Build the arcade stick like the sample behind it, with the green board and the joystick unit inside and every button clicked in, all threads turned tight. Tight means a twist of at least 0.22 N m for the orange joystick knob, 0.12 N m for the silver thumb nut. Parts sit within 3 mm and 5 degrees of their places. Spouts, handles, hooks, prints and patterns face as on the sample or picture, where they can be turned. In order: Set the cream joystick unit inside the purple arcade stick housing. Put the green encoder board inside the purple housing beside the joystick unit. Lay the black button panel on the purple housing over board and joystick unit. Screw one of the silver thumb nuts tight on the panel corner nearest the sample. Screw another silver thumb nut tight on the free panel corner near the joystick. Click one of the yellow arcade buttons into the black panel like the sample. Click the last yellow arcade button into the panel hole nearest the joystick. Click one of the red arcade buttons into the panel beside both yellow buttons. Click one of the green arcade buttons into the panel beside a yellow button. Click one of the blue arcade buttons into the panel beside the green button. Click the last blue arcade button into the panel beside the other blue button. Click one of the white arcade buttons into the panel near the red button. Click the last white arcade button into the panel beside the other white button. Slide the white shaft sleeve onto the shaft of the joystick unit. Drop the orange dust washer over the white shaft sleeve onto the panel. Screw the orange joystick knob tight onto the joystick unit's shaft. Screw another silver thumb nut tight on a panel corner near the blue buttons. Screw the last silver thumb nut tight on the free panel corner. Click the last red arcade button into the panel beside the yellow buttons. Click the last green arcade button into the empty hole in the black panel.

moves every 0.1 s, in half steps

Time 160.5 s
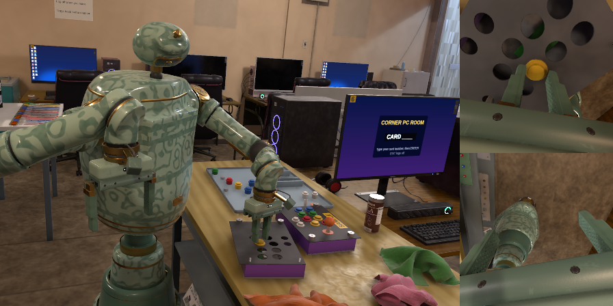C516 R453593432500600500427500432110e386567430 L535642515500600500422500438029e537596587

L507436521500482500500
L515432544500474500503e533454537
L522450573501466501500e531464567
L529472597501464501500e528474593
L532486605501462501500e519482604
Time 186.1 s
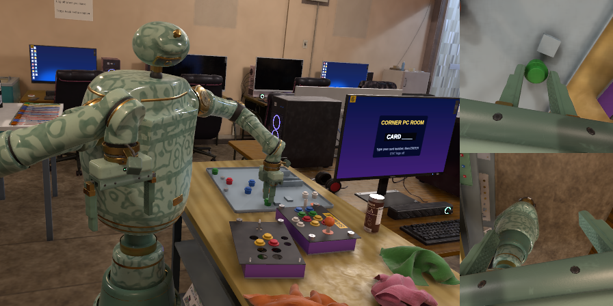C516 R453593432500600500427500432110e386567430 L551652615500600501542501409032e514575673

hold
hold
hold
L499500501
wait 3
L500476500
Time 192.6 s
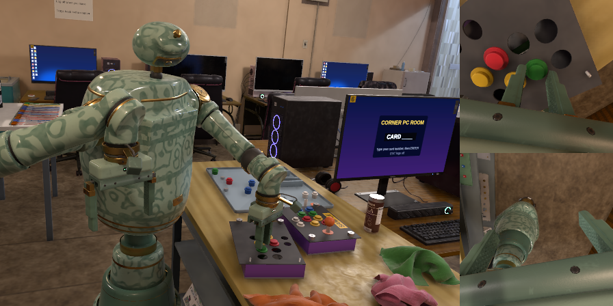C516 R453593432500600500427500432110e386567430 L535642506499600500438500422029e530601577

L505438520500484500500
L516432543500476500503
L525450570501472501500
L532472591501468501500
L535488600501466501500
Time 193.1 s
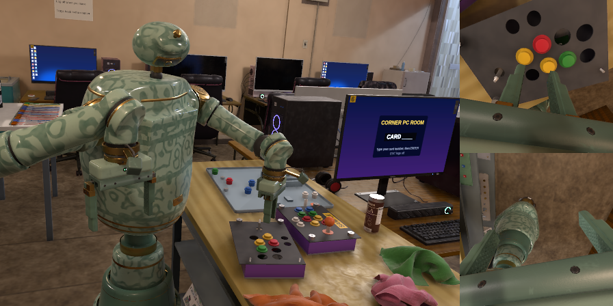C516 R453593432500600500427500432110e386567430 L541629523500600499460499409032e541592590

L535494603501466501500e522492598
L532498603501464501500e512496599
L530500604501462501500e506492602
L527502607501462501500e499488603
L526502605503462500500e491486603
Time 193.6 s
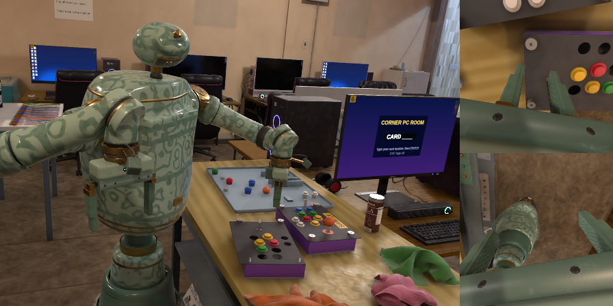C516 R453593432500600500427500432110e386567430 L550628551500600499493499400032e544589619

L523502605501460501500e484484601
L519502606501460501500e475484601
L516500609503460500500
L512500608501460501500
L508500606501460501500
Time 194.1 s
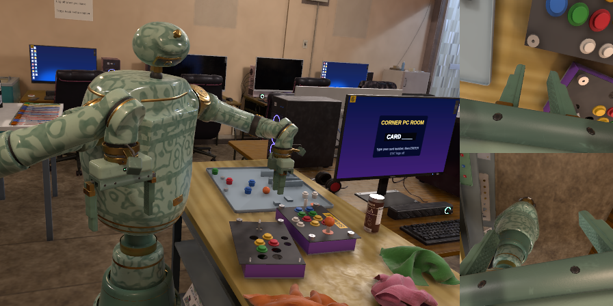C516 R453593432500600500427500432110e386567430 L554628581500600500532500405032e536584647

L505500606501462501500
L501500608500460500500
L496500606501460499500
L491500606503462500500
L488500606501462501500
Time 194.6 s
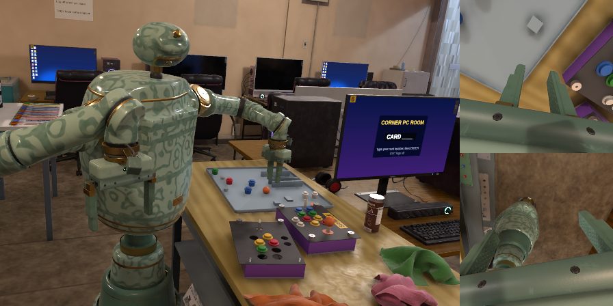C516 R453593432500600500427500432110e386567430 L553628607500600501562500421032e519569671

L485498606500462500500
L482498606500464500500
L478498604500464500500
L477500603500464500500
L474500603500466500500
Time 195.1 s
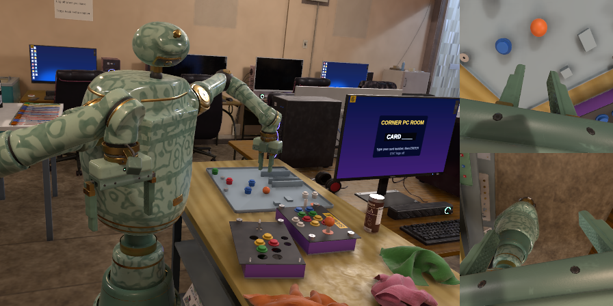C516 R453593432500600500427500432110e386567430 L548628637500600500585500448032e499543681

L472502601501468501500
L471510600501468501500e448462503
L471522597500470500500
L476540584500478500500
L480552566500486500500
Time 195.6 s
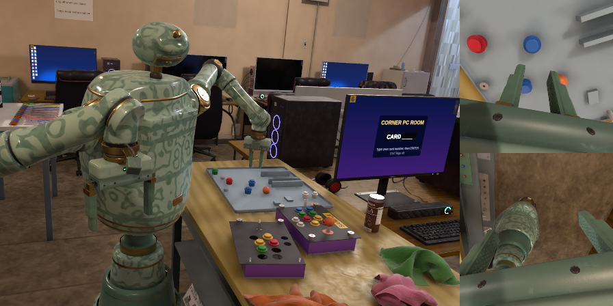C516 R453593432500600500427500432110e386567430 L539635665500600500597500474032e486533682

L488550537
L495538513503498500500
L499522501
L499506499500500500500
hold
